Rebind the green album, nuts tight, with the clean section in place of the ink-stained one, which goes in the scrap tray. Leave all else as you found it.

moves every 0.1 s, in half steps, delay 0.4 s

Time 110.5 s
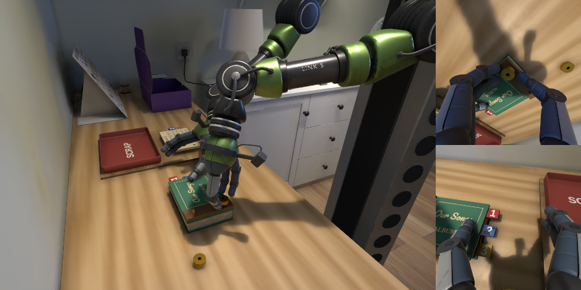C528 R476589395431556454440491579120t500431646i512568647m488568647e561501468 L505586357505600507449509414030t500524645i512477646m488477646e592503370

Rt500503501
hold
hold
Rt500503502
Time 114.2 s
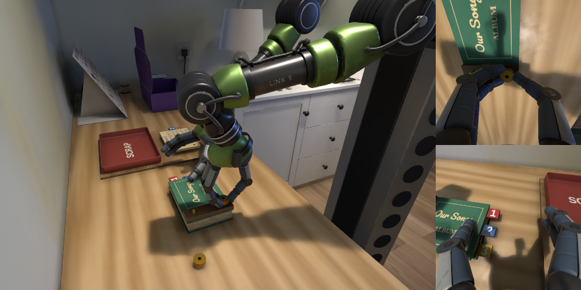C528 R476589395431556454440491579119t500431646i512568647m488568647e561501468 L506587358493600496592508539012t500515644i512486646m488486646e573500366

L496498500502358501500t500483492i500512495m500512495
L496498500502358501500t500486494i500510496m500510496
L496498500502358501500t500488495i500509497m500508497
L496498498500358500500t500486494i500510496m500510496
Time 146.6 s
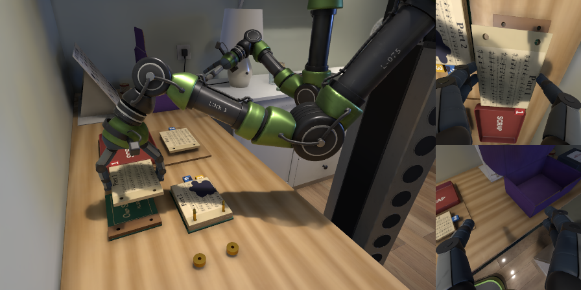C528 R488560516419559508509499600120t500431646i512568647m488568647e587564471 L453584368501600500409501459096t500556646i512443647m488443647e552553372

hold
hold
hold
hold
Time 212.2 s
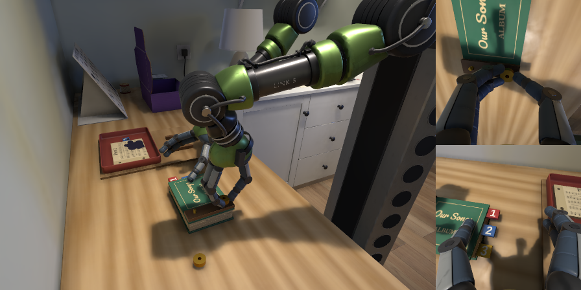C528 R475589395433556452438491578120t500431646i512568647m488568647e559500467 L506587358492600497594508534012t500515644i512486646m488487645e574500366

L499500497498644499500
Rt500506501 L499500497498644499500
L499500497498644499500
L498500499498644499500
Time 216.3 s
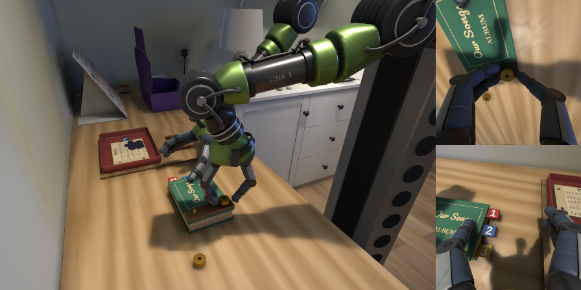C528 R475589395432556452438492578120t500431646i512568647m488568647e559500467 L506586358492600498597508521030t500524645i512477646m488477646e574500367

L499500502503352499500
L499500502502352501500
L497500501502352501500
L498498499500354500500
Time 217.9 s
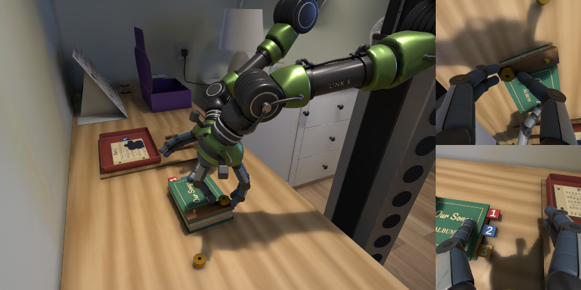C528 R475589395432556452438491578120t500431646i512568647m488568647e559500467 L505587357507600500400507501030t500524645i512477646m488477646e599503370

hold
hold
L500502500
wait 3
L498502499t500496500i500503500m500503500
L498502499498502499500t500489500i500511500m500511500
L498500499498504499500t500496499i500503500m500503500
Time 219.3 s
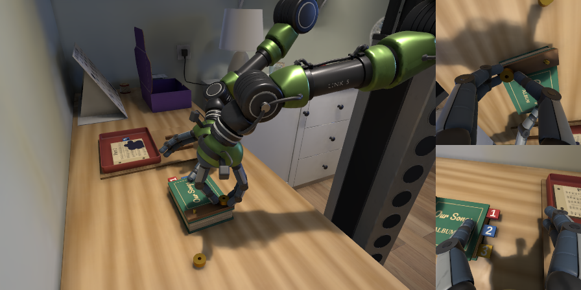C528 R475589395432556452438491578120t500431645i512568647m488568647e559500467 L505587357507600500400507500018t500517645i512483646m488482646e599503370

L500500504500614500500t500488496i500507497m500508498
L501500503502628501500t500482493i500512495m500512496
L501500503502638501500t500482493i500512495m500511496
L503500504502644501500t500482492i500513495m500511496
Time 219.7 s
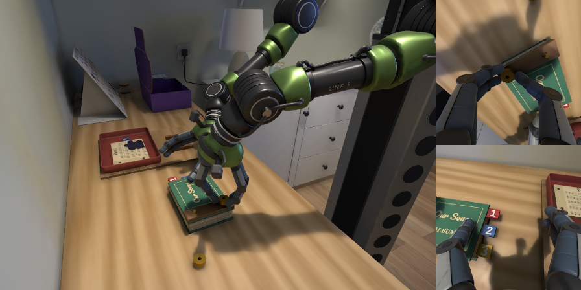C528 R475589395432556452438491578120t500431645i512568647m488568647e559500467 L505587358507600497403508524019t500519645i512485647m488481646e599503370

L504500502502646501500
L504500500501646498500
L504500500501644498500m500512496
L505500498501644498500
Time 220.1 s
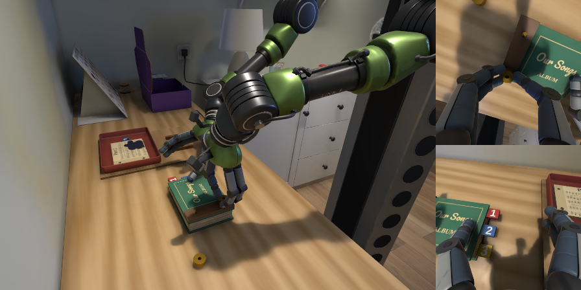C528 R475589395432556452438491578120t500431646i512568647m488568647e559500467 L505587358504600493442508581012t500515645i512486646m488485645e593503369

L504500497501644498500
L504498495499644497500
L504498495499644497500
L503500495498644499500
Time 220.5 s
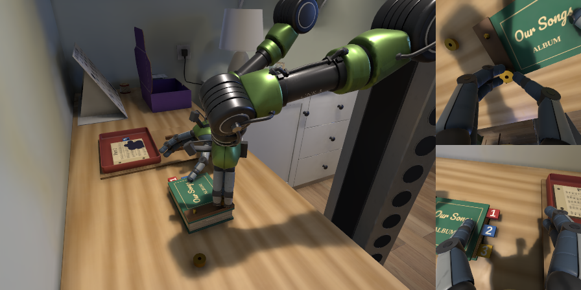C528 R475589395432556452438491578120t500431646i512568647m488568647e559500467 L506587358498600492520508598012t500515644i512486646m488485646e583502366

L503500495498644499500
L501500494498644499500
L500500496498646499500
L498500495499646497500
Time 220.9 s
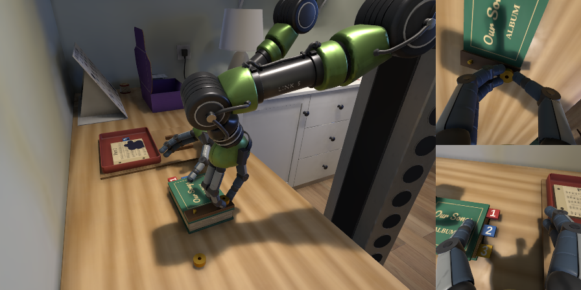C528 R475589395432556452438491578120t500431646i512568647m488568647e559500467 L506587358493600497584508553012t500515644i512486646m488485646e575500365

L498500495498644499500
L497500496498644499500
L497500496498644499500
L496500498498644499500t500486495i500511496m500510496
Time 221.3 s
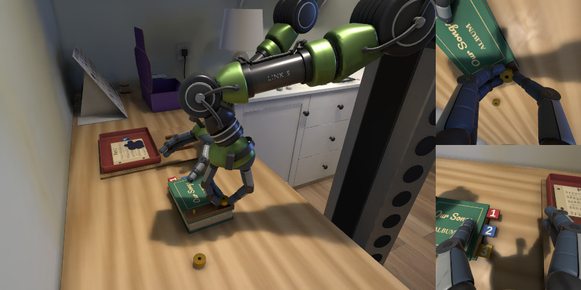C528 R475589395432556452438491578120t500431646i512568647m488568647e559500467 L506588357492600502596508475012t500515644i512486646m488485646e573500367

L498500499498644499500t500488496i500509497m500509497
L497500501500644500500t500489496m500508497
Rt500504501 L497500501499644502500t500487494i500510496m500509496
L497500501499644502500t500484493i500511495m500511495
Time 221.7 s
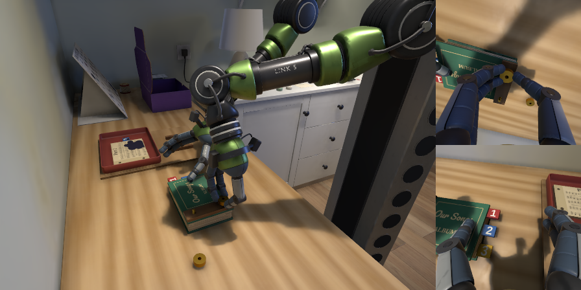C528 R475589395432556452438491578119t500431646i512568647m488568647e559500467 L506588357497600507548508413012t500515644i512486646m488485646e579501370

L498500504499640502500t500483493i500512495m500512495
L498500504499636502500
L498500504499622502500
Rt500503501 L499500502501600503500
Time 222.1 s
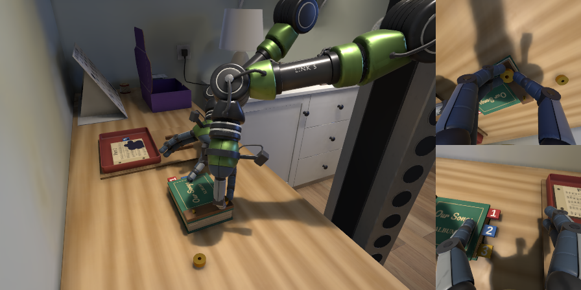C528 R475589395432556452438491578119t500432646i512568647m488568647e559500467 L505587357503600508470508405012t500515645i512487646m488485645e589503370

L499500502501572503500
L499500502501542503500
Lt500485494
Lt500489496i500508497m500508497
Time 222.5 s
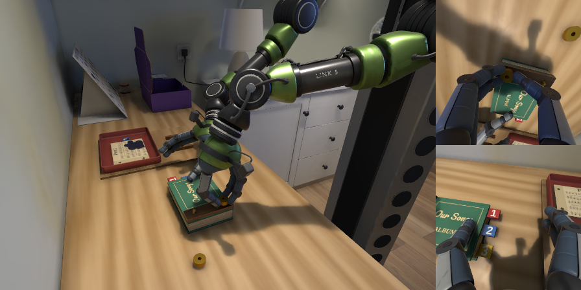C528 R475589395432556452438491578119t500432646i512568647m488568647e559500467 L505588357508600503413508451012t500515644i512487646m488485645e597503370

hold
hold
L502498501501496498500t500490496i500507497m500507497
L502496501501484498500t500496499i500503499m500503499
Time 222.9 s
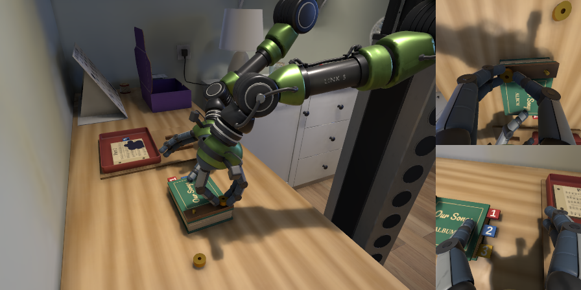C528 R475589395432556452438491578119t500431645i512568647m488568647e559500467 L505588357507600501404507473012t500515644i512487646m488485645e599503370

Rt500503502 L502494501501454498500t500501500i500499500m500499500
L503494499500422500500t500502500i500498500m500498500
L503494499500392500500t500502500i500497500m500497500
Rt500503501 L504496497500372500500t500503499i500496500m500496500
L502498496497360501500t500504499i500493500m500495500
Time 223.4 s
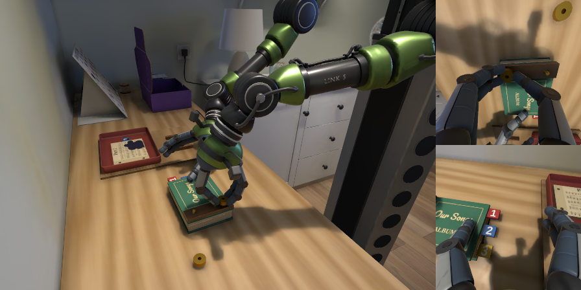C528 R475589395432556452438491578119t500431645i512568647m488568647e559500467 L505587357507600502404507471013t500516645i512486646m488485645e599503370

L502498496497354501500t500504500m500496501
L502498496497352501500m500497501
L501498498498352499500m500498501
L503500499498352499500
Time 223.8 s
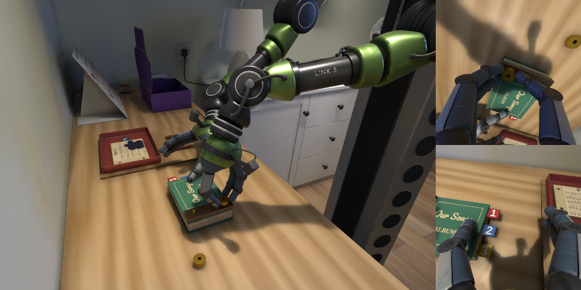C528 R475589395432556452438491578120t500431646i512568647m488568647e559500467 L505587357506600506431509428020t500520645i512483646m488482646e596503370

L503500499499352497500
Rt500502500 L504500500501352498500m500499500
L504498502501354498500
L504498502501354498500
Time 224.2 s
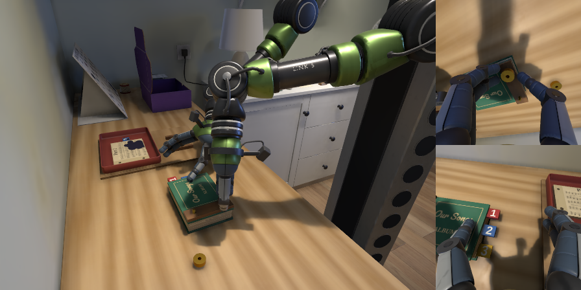C528 R475589395432556452438491578119t500431646i512568647m488568647e559500467 L506587357499600508506508400029t500524645i512478646m488478646e587503370

L502498501501354498500
Rt500503501 L501500503501352498500
L503500504501352498500
L501500503501354498500
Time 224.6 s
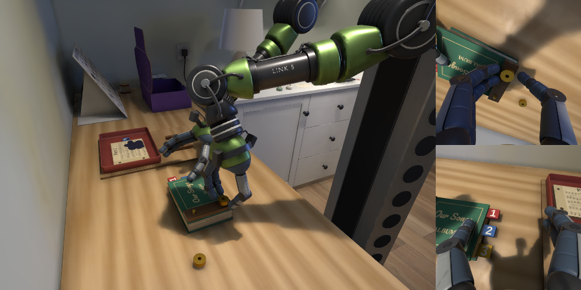C528 R475589395432556452438491578120t500431645i512568647m488568647e559500467 L506587357494600505578508437029t500524645i512477646m488477647e577501369

L501498503501354498500
Rt500503502 L499498502501354498500
L499500502503352499500
L499500502502352501500
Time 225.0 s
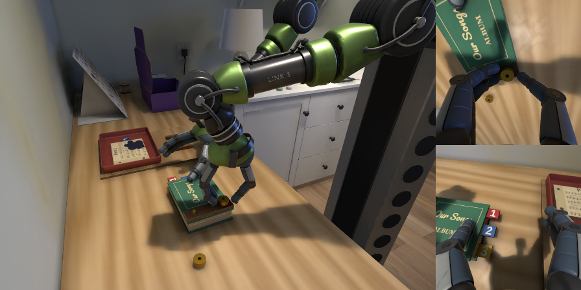C528 R475589395432556452438491578120t500431645i512568647m488568647e559500467 L506587358492600499599508515030t500524645i512477646m488477647e573500367

L499500502502352501500
L497498501502352501500
L497498501502352501500
L498500499502354501500
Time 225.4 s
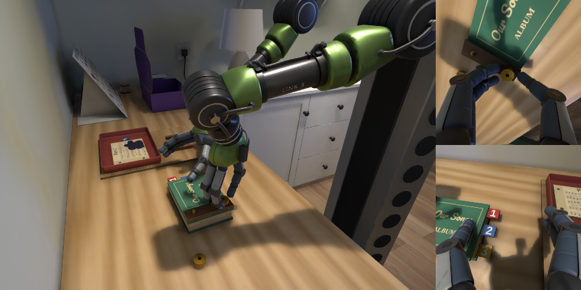C528 R475589395432556452438491578120t500431646i512568647m488568647e559500467 L506587358495600493556508583030t500524645i512477646m488477647e577501365

L498500499502354501500
L498500499502358501500
L498500499499364502500
Rt500503500 L498500499499376502500
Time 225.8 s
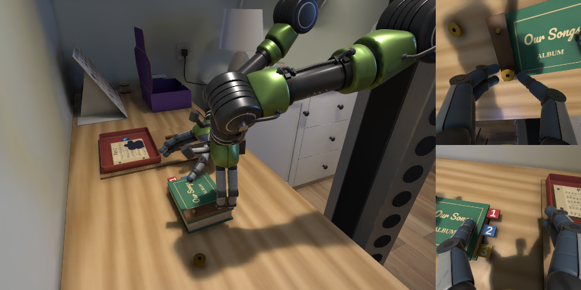C528 R475589395432556452438491578120t500431646i512568647m488568647e559500467 L505587358502600492476508597030t500524645i512477646m488477647e587503367

L498502499498396504500
L496502500500422504500
L497502501501452503500
hold
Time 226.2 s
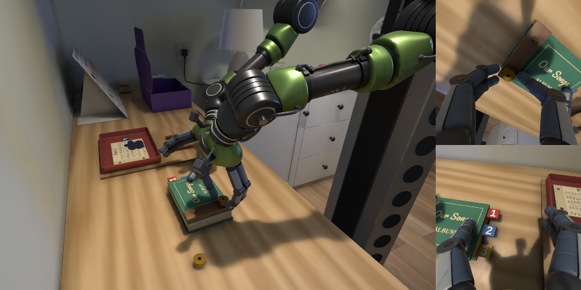C528 R475589395432556452438491578120t500431646i512568647m488568647e559500467 L505587357508600496414509549030t500524645i512477646m488477647e596503369

hold
hold
Rt500503502
Lt500499500m500501500
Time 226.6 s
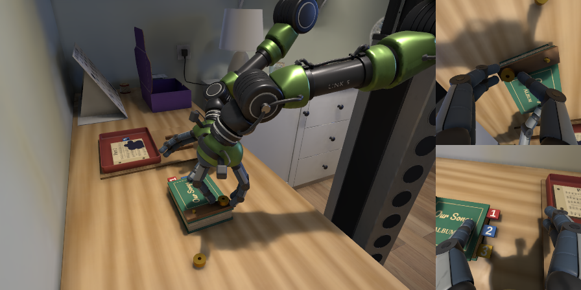C528 R475589395432556452438491578119t500431645i512568647m488568647e559500467 L505587357507600500400507502030t500524645i512477646m488477647e599503370

Lt500491500i500508500m500509500
L503502499500502500500t500498500i500501500m500502500
L503502499500504500500t500492497i500506498m500507498
L503502499500506500500t500495500i500504500m500505500
L502502501500516500500t500501500m500504500
L502500501500528500500m500500501
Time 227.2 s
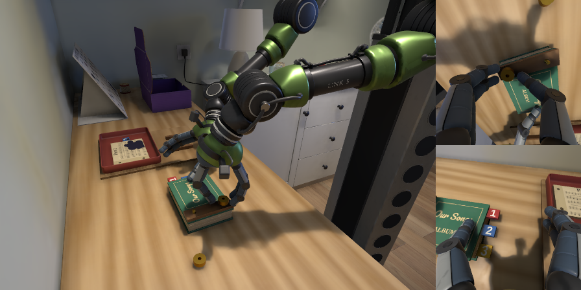C528 R475589395432556452438491578120t500431646i512568647m488568647e559500467 L505587358507600500400507499027t500522645i512478646m488478647e599503370

Rt500503501 L502500501500554500500i500504501m500498500
L502500501500580500500t500497499i500501499m500502499
L501500503500606500500t500489497i500506498m500508498
L501502503500624500500t500482493i500511495m500514495
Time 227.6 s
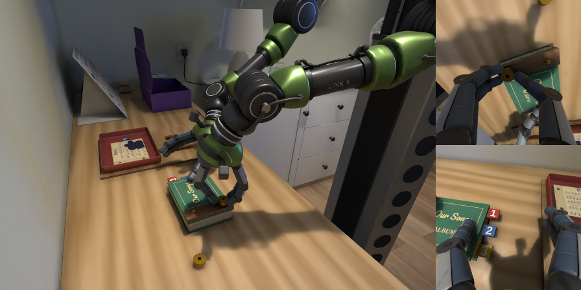C528 R475589395432556452438491578120t500431646i512568647m488568647e559500467 L505587358507600500400507502017t500518645i512484646m488484647e599503370

L500502504500636500500t500481492i500512495m500514495
L503500504502642501500t500482492i500512495
L505500503502644501500t500483493i500512495
L505498503503644499500
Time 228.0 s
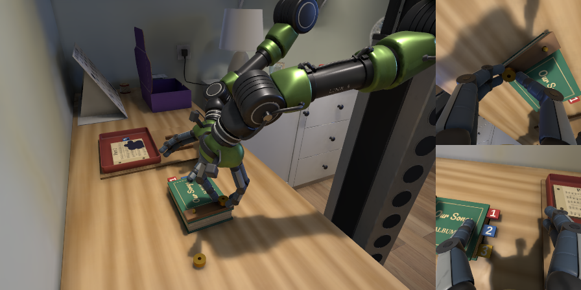C528 R475589395432556452438491578120t500431646i512568647m488568647e559500467 L505587358507600497408508539016t500519645i512486646m488486646e597503370

L505498503503644499500
L506500501501644498500i500513495
L506500501501644498500
L507498499501644498500
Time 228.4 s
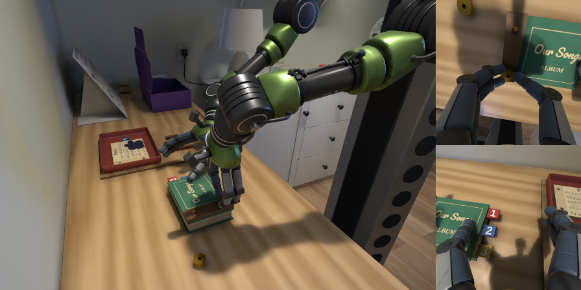C528 R475589395432556452438491578120t500431646i512568647m488568647e559500467 L505588358502600492462508592012t500516644i512487645m488488645e589503368

L505498498501644498500
L505500498501644498500
L505500498499644497500t500485494m500513494
L504500497499644497500
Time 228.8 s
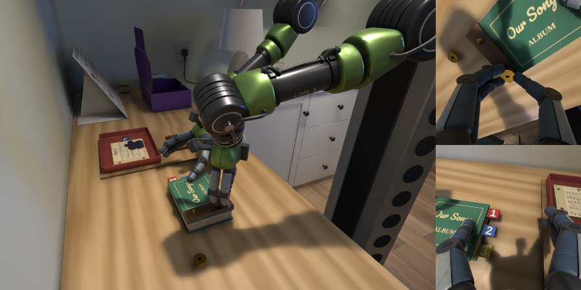C528 R475589395432556452438491578120t500431646i512568647m488568647e559500467 L506588358496600493541508591012t500516644i512486646m488488646e580501365

L504500497499644497500
L504500497499644497500
L502500496498646499500
L502500496498646499500
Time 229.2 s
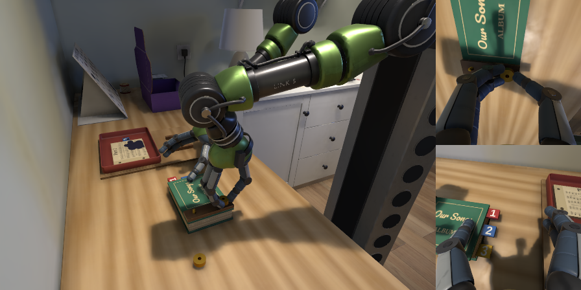C528 R475589395432556452438491578120t500431646i512568647m488568647e559500467 L506588357492600498594508533012t500515644i512486646m488487646e574500366

L501500498498646499500
L501500498498646499500
L501500498497646501500
L500500500499646502500
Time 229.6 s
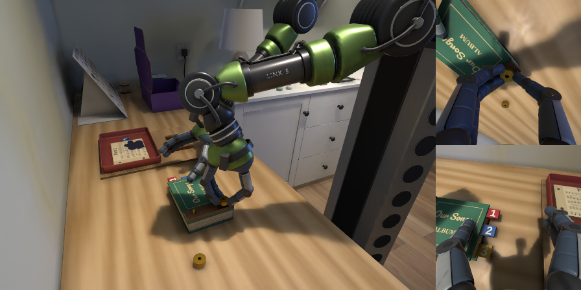C528 R475589395432556452438491578120t500431646i512568647m488568647e559500467 L506588357493600504589508455012t500515644i512486646m488487646e575500368

L500500500499646502500
L500500500499646502500
L498500499498644504500
L499500502500638504500
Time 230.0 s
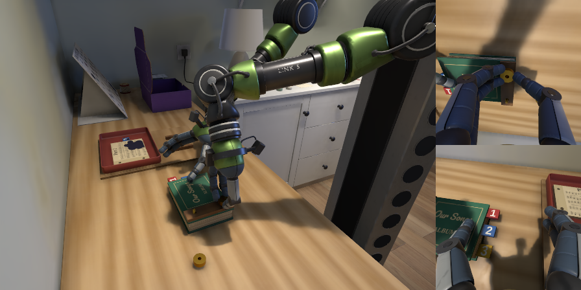C528 R475589395432556452438491578120t500431646i512568647m488568647e559500467 L506588357499600508528508404012t500515644i512486646m488487646e583502370

L499500502500630504500
L499500502500610504500
L498500499500586504500
L498500499500556504500
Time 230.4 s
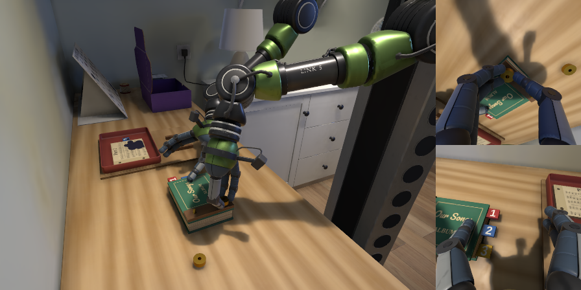C528 R475589395432556452438491578120t500431646i512568647m488568647e559500467 L505588357506600507450508414012t500516644i512487646m488487646e593503370

hold
hold
Rt500504501
L500498500502500501500
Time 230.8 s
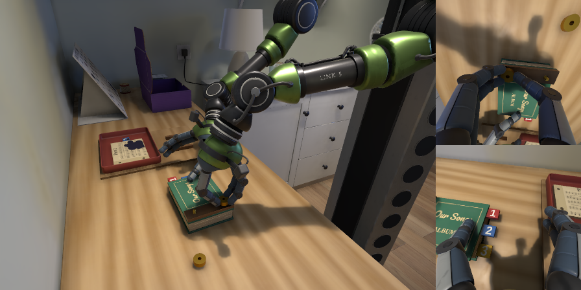C528 R475589395432556452438491578120t500431645i512568647m488568647e559500467 L505588357508600502408508462012t500516644i512487646m488487645e598503370

hold
hold
hold
L500496500502494501500t500491497i500507497m500508497
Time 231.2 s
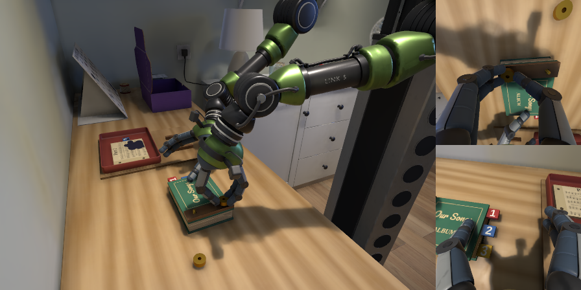C528 R475589395432556452438491578120t500431645i512568647m488568647e559500467 L505588357507600501404507474012t500516644i512487646m488487645e599503370

L501496498502482501500t500499500i500501500m500501500
L501494498502452501500t500501500i500499500m500499500
L501494498500420500500t500502500i500497500m500497500
L502496496499392502500t500503500i500496500m500496500
L500496496499372502500t500504500i500492500m500493500
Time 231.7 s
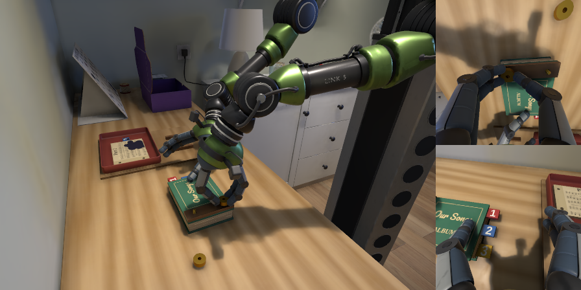C528 R475589395432556452438491578120t500431645i512568647m488568647e559500467 L505588357507600501404508473012t500516644i512487646m488487646e599503370

L500498496499360502500t500505500
L499496497499354502500t500504500m500495500
L498498499497352501500t500501500
L500498500498352499500i500498501m500498501
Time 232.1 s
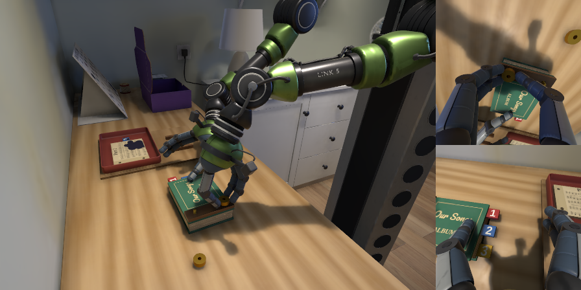C528 R475589395432556452438491578120t500431645i512568647m488568647e559500467 L506587357507600505425508435020t500521645i512484646m488484646e598503370

Rt500504502 L503498499498352499500
L504498500499352497500
L504500500499352497500
L504500502501354498500
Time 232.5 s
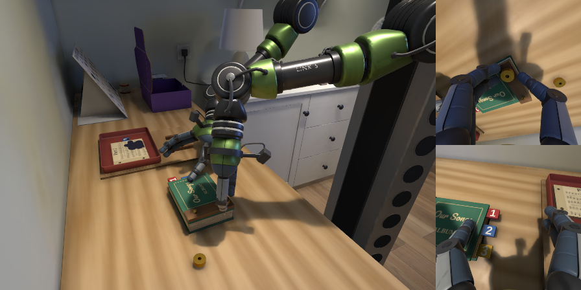C528 R475589395432556452438491578120t500431645i512568647m488568647e559500467 L506587357500600508495508400029t500524645i512478646m488478646e590503370

L503500504501354498500
Rt500505501 L501498503501354498500
L501498503501354498500
L502498501501354498500
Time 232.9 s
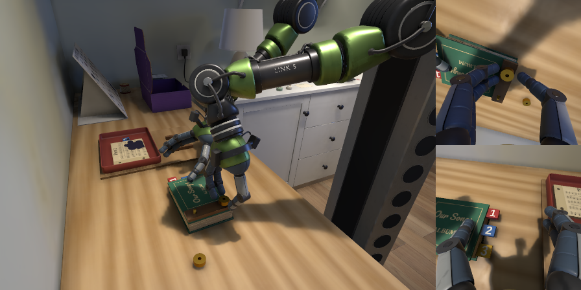C528 R475589395432556452438491578120t500431646i512568647m488568647e559500467 L506587357494600505571508430030t500524645i512477647m488477647e579501369

L502498501501352498500
L501500503501352498500
L500500504501352498500
L500500504503354499500
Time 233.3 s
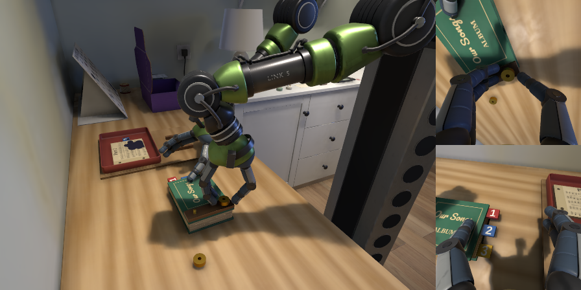C528 R475589395432556452438491578120t500431645i512568647m488568647e559500467 L506587358492600500600508504030t500524645i512477647m488477647e573500367

L498498504502354501500
L497498501502352501500
Rt500505502 L497498501500352500500
L498500499502352501500
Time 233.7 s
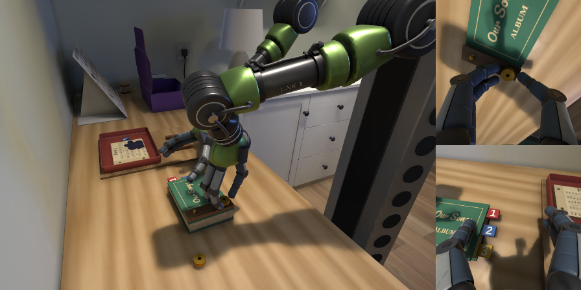C528 R475589395432556452438491578120t500431645i512568647m488568647e559500467 L506587358495600494564508576030t500524645i512477647m488477647e576501365

L500500500502354501500
L498500499502354501500
L498500499499358502500
L498500499499364502500
